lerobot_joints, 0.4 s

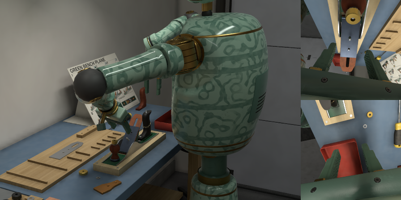R joints 101 48 -108 130 111 -91 20, 379 -179 1072, 1 1 -100, 100 -1 1, 44. L joints 81 65 -109 129 98 -43 149, 354 145 1016, 0 -61 -79, 99 -11 8, 58. Torso joints 452. Base. Camera -441 1504 1616, 42 -86 -30, -90 -44 0
{"right_j1.pos": 100.9, "right_j2.pos": 47.7, "right_j3.pos": -108.5, "right_j4.pos": 130.3, "right_j5.pos": 110.7, "right_j6.pos": -90.9, "right_j7.pos": 20.1, "right_grip.pos": 40, "left_j1.pos": 81.4, "left_j2.pos": 64.8, "left_j3.pos": -108.5, "left_j4.pos": 128.7, "left_j5.pos": 97.8, "left_j6.pos": -42.6, "left_j7.pos": 148.7, "left_grip.pos": 53, "t1.pos": 452.3, "forward.pos": 0.0, "left.pos": 0.0, "turn_left.pos": 0.0}

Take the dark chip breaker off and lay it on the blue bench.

{"right_j1.pos": 100.9, "right_j2.pos": 47.8, "right_j3.pos": -108.5, "right_j4.pos": 130.3, "right_j5.pos": 110.6, "right_j6.pos": -90.9, "right_j7.pos": 20.1, "right_grip.pos": 40, "left_j1.pos": 74.3, "left_j2.pos": 60.6, "left_j3.pos": -108.1, "left_j4.pos": 124.4, "left_j5.pos": 97.3, "left_j6.pos": -30.9, "left_j7.pos": 147.3, "left_grip.pos": 53, "t1.pos": 452.4, "forward.pos": 0.0, "left.pos": 0.1, "turn_left.pos": 0.0}
